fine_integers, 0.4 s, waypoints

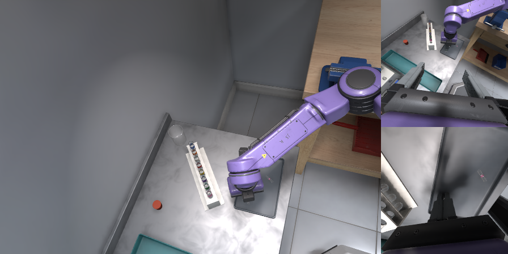R 525 -174 16, 0 0 -100, -89 -46 0, 5. L 435 71 261, 30 -68 -67, -92 -38 -2, 94. Camera 440 69 884, 34 -42 -84, -92 -34 -20
52525,-17355,1639,26848,-16295,-78,520,43509,7140,26115,21006,-14211,9469,9400

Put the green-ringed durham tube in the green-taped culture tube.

53202,-17183,5360,27595,-15590,1062,219,43503,7141,26125,21006,-14210,9470,9400
